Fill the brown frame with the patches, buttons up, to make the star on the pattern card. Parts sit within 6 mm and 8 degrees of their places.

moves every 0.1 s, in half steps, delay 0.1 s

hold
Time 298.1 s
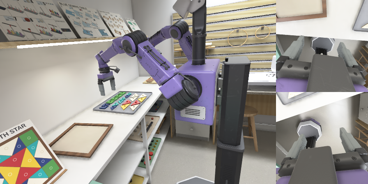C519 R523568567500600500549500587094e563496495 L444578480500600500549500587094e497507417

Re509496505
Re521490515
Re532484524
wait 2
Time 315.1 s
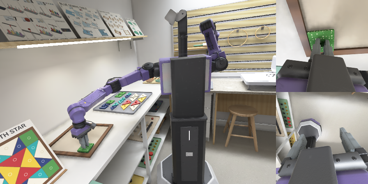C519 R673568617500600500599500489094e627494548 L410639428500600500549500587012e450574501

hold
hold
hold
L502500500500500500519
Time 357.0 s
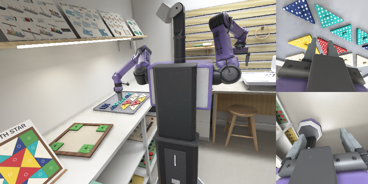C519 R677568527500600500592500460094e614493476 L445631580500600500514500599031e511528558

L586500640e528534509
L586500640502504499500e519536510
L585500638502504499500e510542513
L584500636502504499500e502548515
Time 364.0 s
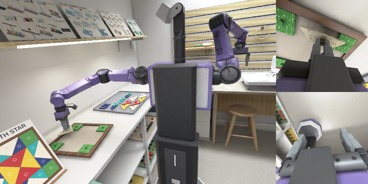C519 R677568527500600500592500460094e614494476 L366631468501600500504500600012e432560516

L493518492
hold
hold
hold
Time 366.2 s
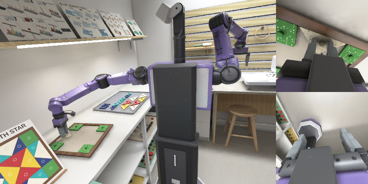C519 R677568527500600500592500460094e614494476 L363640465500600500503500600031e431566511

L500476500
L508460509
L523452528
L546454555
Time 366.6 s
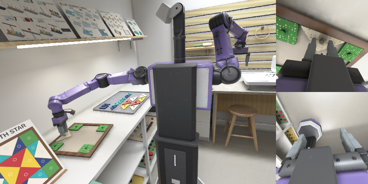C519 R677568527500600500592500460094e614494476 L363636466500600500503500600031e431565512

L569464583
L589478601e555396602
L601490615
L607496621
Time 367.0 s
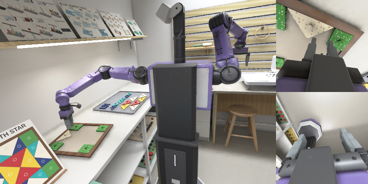C519 R677568527500600500592500460094e614494476 L372631477499600500503500600031e435552524

L608500622500502496500
L608500622
L607502621
L607500621499502498500
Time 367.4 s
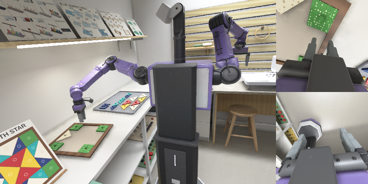C519 R677568527500600500592500460094e614494476 L388631495499600500504500600031e447539537

L606500619e604450564
L606500619499502498500e609456560
L606500619e612462553
L606502619501502497500e611466544
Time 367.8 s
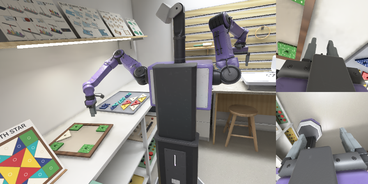C519 R677568527500600500592500460094e614494476 L401631511499600500504500600031e462530547

L606502619e613468536
L606500619e616472528
L604500620e616474521
L604500620500502500500e615478514
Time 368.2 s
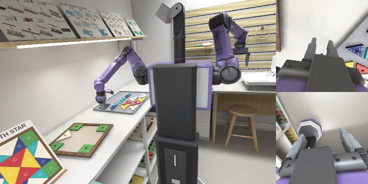C519 R677568527500600500592500460094e614494476 L419631531500600500505500600031e479525554

L603500618e612484509
L603500618e609488504
L603500618e606492499
L604500620501502497500e601496495
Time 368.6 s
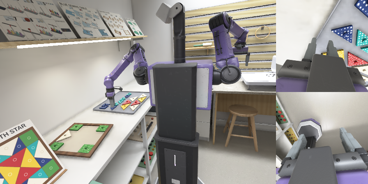C519 R677568527500600500592500460094e614494476 L433631547499600500506500600031e497522556

L604500620e594500491
L603500618e588504488
L603500618e581508488
L603500618e575512489
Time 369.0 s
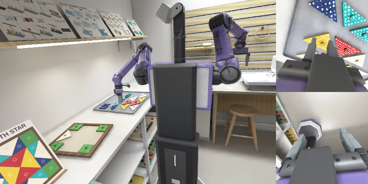C519 R677568527500600500592500460094e614494476 L450631567500600500507500600031e512522555

L604500620502502499500e568518490
L604500620
L604500620
L604500620
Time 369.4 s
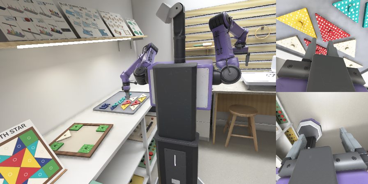C519 R677568527500600500592500460094e614494476 L466631585500600500507500600031e523525553

L603500618500502500500e538530498
L603500618e533536504
L603500618e527542507
L599502614e516542512
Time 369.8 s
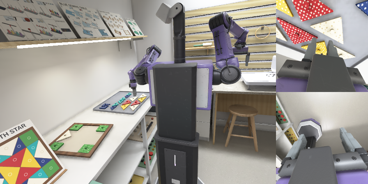C519 R677568527500600500592500460094e614494476 L481631603500600499508501600031e529529553

L590504603e508542514
L574508584e502538515
L556510565e498532513
L537512543e497526511
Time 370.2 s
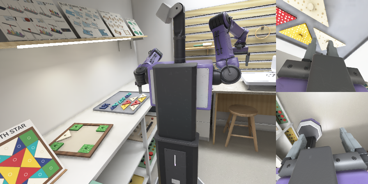C519 R677568528500600500592500460094e614494476 L493631617500600499508501600031e531535555

L521510525
L510508513
hold
hold
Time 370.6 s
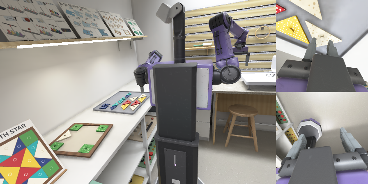C519 R677568528500600500592500460094e614494476 L498633623500600500508500600031e531539556

hold
hold
L499516498
L499530498
L501540497
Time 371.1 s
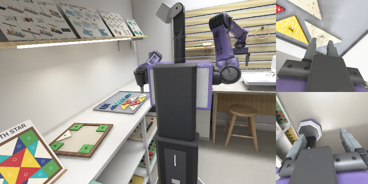C519 R677568527500600500592500460094e614494476 L498633623500600500508500600031e531539556

L500540500
L500532500
L500522500
hold
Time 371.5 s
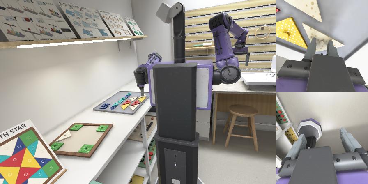C519 R677568528500600500592500460094e614494476 L498640623500600500508500600031e530542558

hold
hold
L500500500500502500468
hold
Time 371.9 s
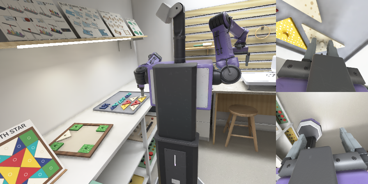C519 R677568527500600500592500460094e614494476 L498641623500600500508500600027e530543558

hold
L500500500500500500500
L500498500
L500484500
L499468498
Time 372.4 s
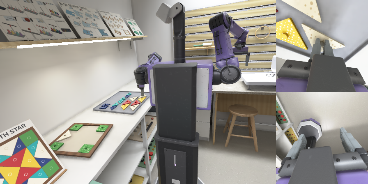C519 R677568527500600500592500460094e614494476 L498641623500600500509500600012e530543558

L493448488500504500500e510466485
L481434472500508500500e513452479
L459440441500518500500e513440471
L434454411500526500500e506436471
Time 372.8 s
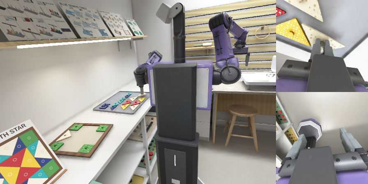C519 R677568528500600500592500460094e614494476 L497634621500600500511500599012e531539556

L419474388500532500500e498438473
L410488377498536501500e491446477
L407496371498538501500e484452484
L406498370498538501500e475458489
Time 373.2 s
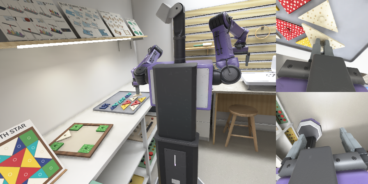C519 R677568527500600500592500460094e614494476 L485629605500600501527499596012e532529552

L405500368498538501500e468460493
L406500370498538501500e459464496
L406500370498538501500e451466499
L406500370497538499500e444470503
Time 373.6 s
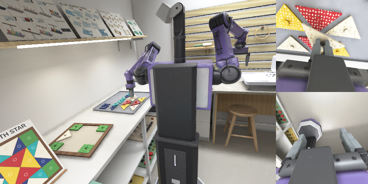C519 R677568527500600500592500460094e614493476 L472629588500600501543499590012e527523550

L406500370498538501500e436474505
L406500370498538501500e429478504
L408502369498538501500e421480507
L408500369498538501500e413486506
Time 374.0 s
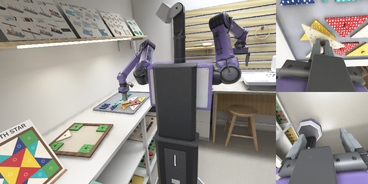C519 R677568527500600500592500460094e614493476 L456629567500600501562499578012e518518551

L408500369498538501500e406490506
L406500370498536501500e400494503
L407500371498538501500e395500499
L406500370498538501500e391504496
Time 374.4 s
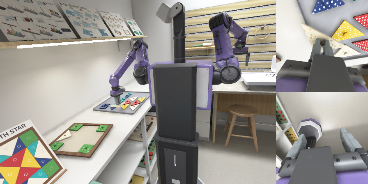C519 R677568527500600500592500460094e614493476 L444629550500600500575499567012e504516552

L407500371500538500500e388510491
L406500370500538500500e386514487
L404500371499538503500e384520479
L404500371499538503500e384526475
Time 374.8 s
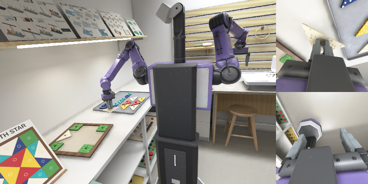C519 R677568527500600500592500460094e614494476 L430629530501600501586499551012e487516550

L404500371499538503500
L406500370498538501500
L406500370498538501500
L407502371498538501500
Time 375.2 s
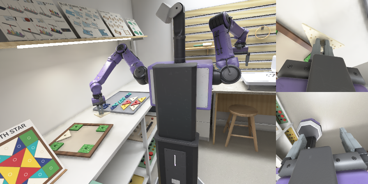C519 R677568527500600500592500460094e614493476 L416629511501600501594499533012e470520546

L413508382498534501500e403552452
L424514396499530503500e417554456
L444524424499522503500
L464528454
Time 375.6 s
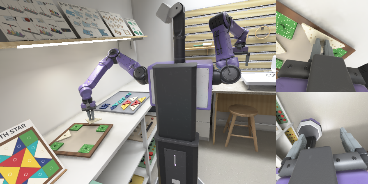C519 R677568527500600500592500460094e614493476 L402630491501600500599499513012e454527538

L481526476
L491518492498504501500
hold
hold
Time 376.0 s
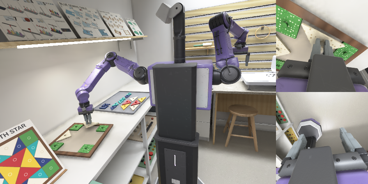C519 R677568527500600500592500460094e614494476 L398634487500600500600500509012e448532535

L500500500500500500500
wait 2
L499510498
L499520498500498500500
L499528498
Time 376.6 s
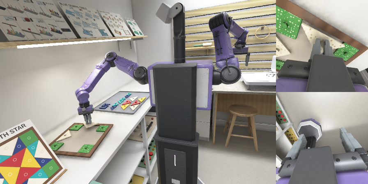C519 R677568527500600500592500460094e614494476 L398634487500600500600500509012e448532535

L499530498
L501526502
L501520506
hold
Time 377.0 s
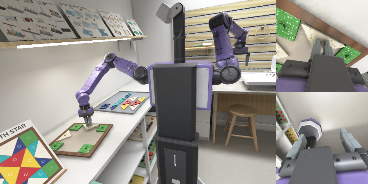C519 R677568527500600500592500460094e614494476 L398639487500600500600500509012e446534534

hold
hold
hold
L500502500500500500520
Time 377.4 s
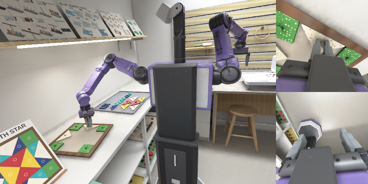C519 R677568527500600500592500460094e614494476 L398640487500600500600500509012e446535534

hold
hold
hold
L500492500
L500478500
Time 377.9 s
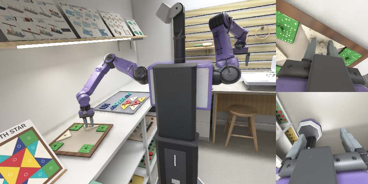C519 R677568527500600500592500460094e614494476 L398640487500600500600500509032e446535534

L508462507500494500500
L523450519500486500500
L547450542500472500500
L570460565500458500500
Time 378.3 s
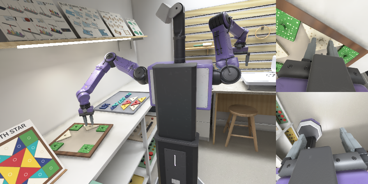C519 R677568527500600500592500460094e614494476 L399636488500600500599500512032e448532535

L590472584500446500500
L603486593502438499500e597448548
L607494597502434499500
L609498596502432499500
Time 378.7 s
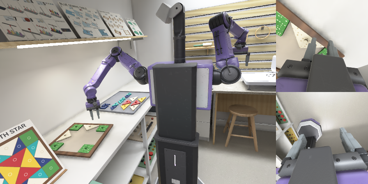C519 R677568527500600500592500460094e614494476 L410631499499600500594501535032e460523542

L610500598499432498500
L610500598499430498500
L610500598499430498500e617468522
L610500598502428499500e619472514
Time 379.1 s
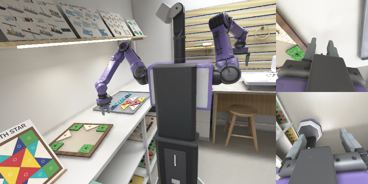C519 R677568527500600500592500460094e614494476 L425631512499600500578501562032e477517547

L610500598502428499500e621476509
L610500598502428499500e620478500
L611500595502428499500e620482491
L611500595502428499500e617484483
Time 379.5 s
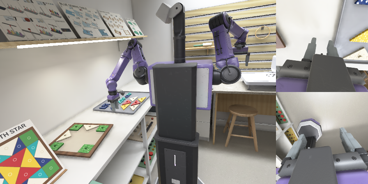C519 R677568528500600500592500460094e614493476 L443631529499600500546501589032e495513549

L613500594502428499500e616488477
L614500596501428497500e611494472
L609502592501432497500e601498471
L599504583501438497500e586502473
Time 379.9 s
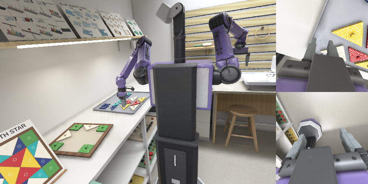C519 R677568527500600500592500460094e614494476 L458631541499600500515500599032e513511546

L583508567502450499500
L565512552502462499500
L543512535502474499500
L525510523
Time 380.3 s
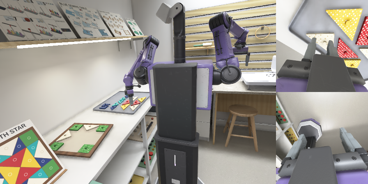C519 R677568528500600500592500460094e614494476 L473632554499600500482500598032e525512543

L511508512
hold
hold
hold
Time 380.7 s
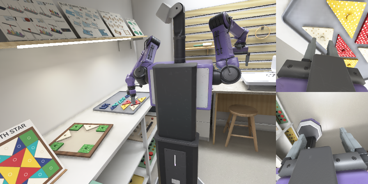C519 R677568527500600500592500460094e614494476 L476633557500600500475500597032e527512543

hold
L500514500
L501528502
L501540502
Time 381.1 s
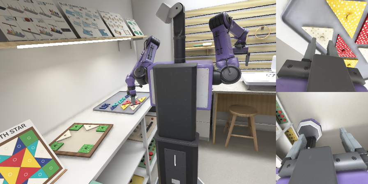C519 R677568527500600500592500460094e614494476 L476634557500600500475500597032e526513543

L500540500500498500500e484524528
L500530500
L500520500
L500510500
